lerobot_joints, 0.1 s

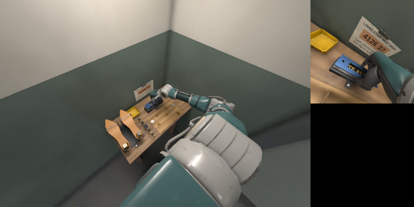R joints 3 54 -20 85 49 -36 12, 500 -393 870, 0 4 -100, 100 -1 0, 23, tips 15 20 124, 15 72 125, 6 45 63, -10 42 56, -22 42 51. Torso joints 870. Base. Head -42 55. Camera 106 -54 1581, 42 -38 -82, -67 -74 0
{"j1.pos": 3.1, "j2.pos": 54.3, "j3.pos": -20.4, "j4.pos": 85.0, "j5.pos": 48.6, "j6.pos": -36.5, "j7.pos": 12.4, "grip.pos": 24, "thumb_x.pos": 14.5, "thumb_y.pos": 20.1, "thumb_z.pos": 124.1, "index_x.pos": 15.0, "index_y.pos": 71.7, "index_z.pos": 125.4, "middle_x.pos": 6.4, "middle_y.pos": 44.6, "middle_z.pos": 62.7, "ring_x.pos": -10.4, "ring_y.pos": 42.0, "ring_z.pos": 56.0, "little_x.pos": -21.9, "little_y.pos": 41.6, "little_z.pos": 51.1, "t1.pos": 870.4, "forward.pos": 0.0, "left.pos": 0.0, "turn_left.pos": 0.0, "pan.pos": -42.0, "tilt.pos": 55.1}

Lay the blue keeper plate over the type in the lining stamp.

{"j1.pos": 3.0, "j2.pos": 54.0, "j3.pos": -20.5, "j4.pos": 84.6, "j5.pos": 48.5, "j6.pos": -36.1, "j7.pos": 12.2, "grip.pos": 8, "thumb_x.pos": 15.4, "thumb_y.pos": 35.0, "thumb_z.pos": 121.2, "index_x.pos": 16.8, "index_y.pos": 56.9, "index_z.pos": 122.2, "middle_x.pos": 6.4, "middle_y.pos": 44.7, "middle_z.pos": 62.6, "ring_x.pos": -10.7, "ring_y.pos": 42.2, "ring_z.pos": 55.7, "little_x.pos": -21.2, "little_y.pos": 40.8, "little_z.pos": 51.2, "t1.pos": 870.4, "forward.pos": 0.0, "left.pos": 0.1, "turn_left.pos": 0.0, "pan.pos": -42.0, "tilt.pos": 55.0}
